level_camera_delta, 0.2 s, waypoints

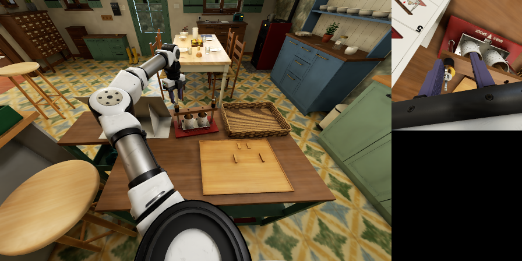R -106 402 613, 0 100 -1, 69 0 72, 42. Base. Camera 609, 0 73 68, 100 0 0

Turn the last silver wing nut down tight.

R520500507501488500499 B500500500
